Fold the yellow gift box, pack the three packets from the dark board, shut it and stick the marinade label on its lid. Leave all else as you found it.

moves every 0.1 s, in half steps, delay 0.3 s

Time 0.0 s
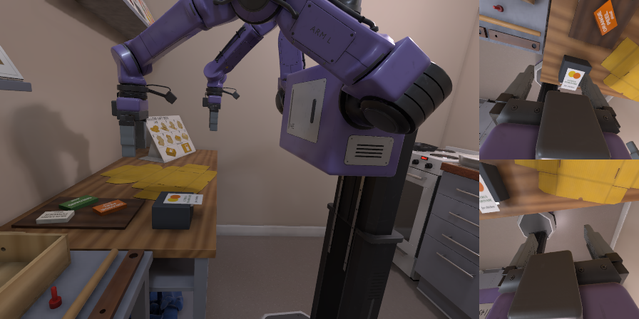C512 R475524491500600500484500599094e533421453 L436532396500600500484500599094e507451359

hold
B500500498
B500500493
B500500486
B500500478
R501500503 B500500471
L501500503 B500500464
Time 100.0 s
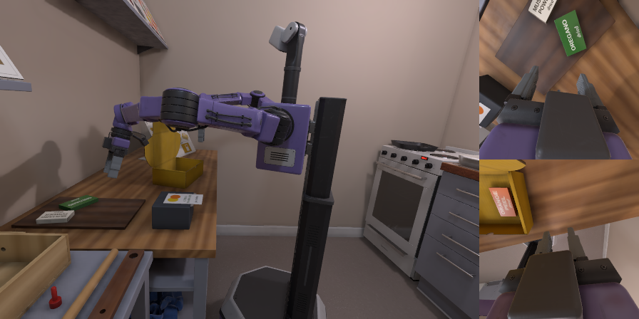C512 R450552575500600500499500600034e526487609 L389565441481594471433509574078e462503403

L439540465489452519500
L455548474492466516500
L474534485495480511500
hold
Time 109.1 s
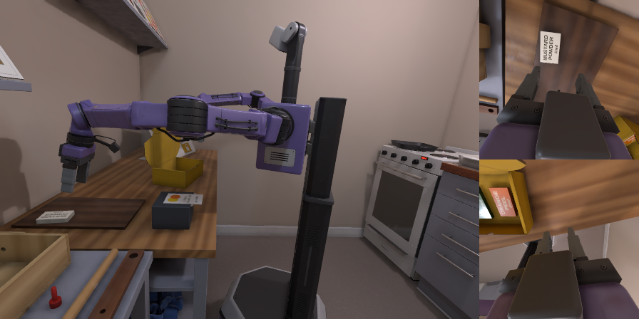C512 R450552575500600500499500600034e526487609 L377568412478598495479500598072e469507390

hold
L500500500
hold
L500506500
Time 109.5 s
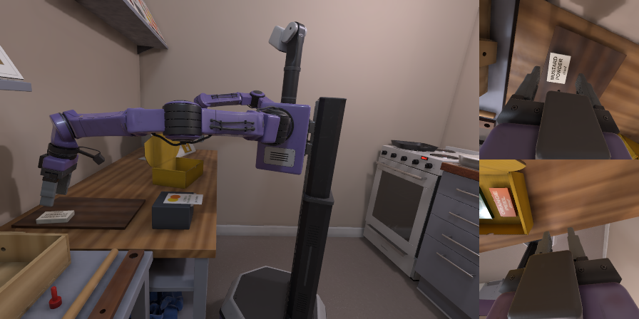C512 R450552575500600500499500600034e526487609 L372573406476597494475500597072e467510393

L499534497
L501564494500502500500
L503578495
L502572496
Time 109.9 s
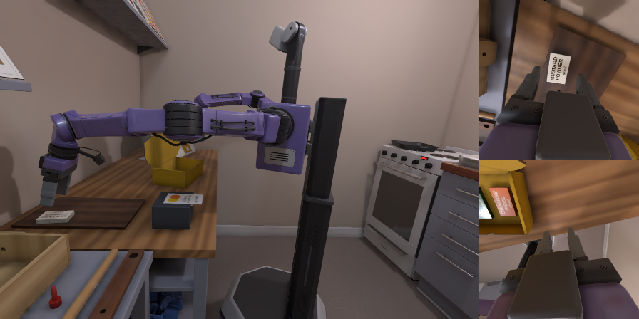C512 R450552575500600500499500600034e526487609 L372575406475597494475500597072e467510393

L501546498
hold
hold
hold
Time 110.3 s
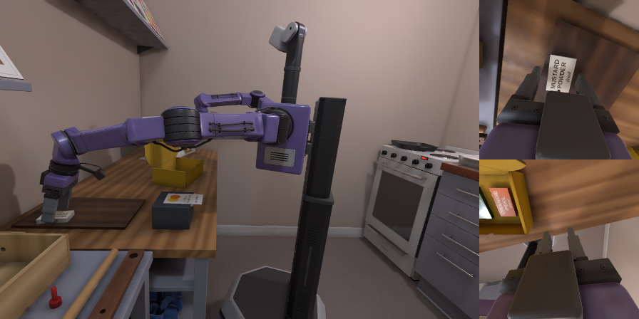C512 R450552575500600500499500600034e526487609 L372587405475597494476500597072e466514395

hold
L500500500500502500472
Le504508497
hold
hold
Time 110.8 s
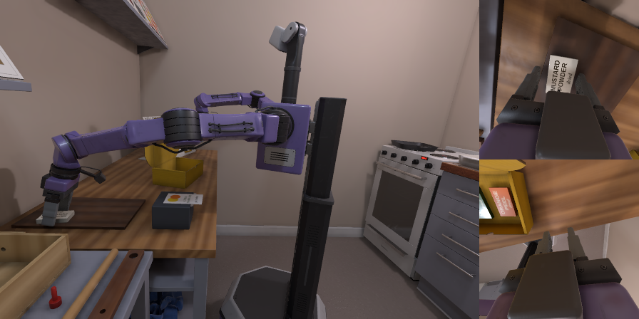C512 R450552575500600500499500600034e526487609 L372588405475597494476500597072e466514395

hold
hold
L500492500
L503454504
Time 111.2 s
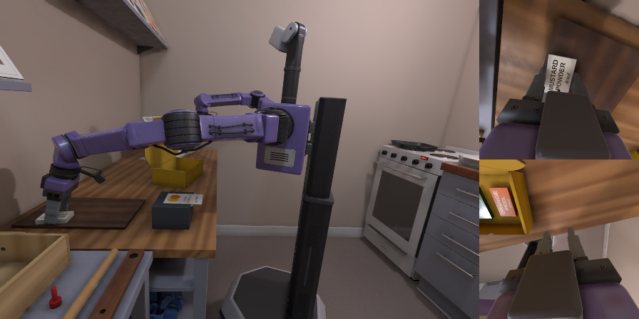C512 R450552575500600500499500600034e526487609 L372588405475597494477500597049e467515394

L511414510500502500500
L535402534500506500500
L562420562500514500500
L582448585500518500500e538480452
L590468595501522498500e537488458
